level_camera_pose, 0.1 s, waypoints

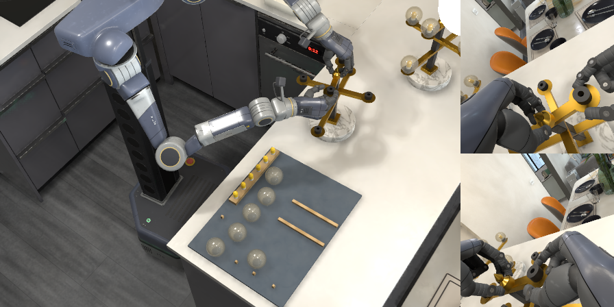R 202 1360 1230, 54 25 80, 83 0 -56, 17, tips 15 24 124, 15 70 126, 6 44 75, -10 41 66, -22 40 59. L 237 1353 1305, 0 100 -1, -92 0 39, 13, tips 20 -32 123, 23 -64 125, 6 -55 122, -10 -43 56, -22 -41 51. Base. Camera 1614, -6 80 59, 100 8 0
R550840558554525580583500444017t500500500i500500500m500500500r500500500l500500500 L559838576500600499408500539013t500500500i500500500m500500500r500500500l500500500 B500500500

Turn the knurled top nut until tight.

R550840557554526580583500444017t500501500i500498500m500499499 L559838575500600499401500515000t507472488i497519493m500504498
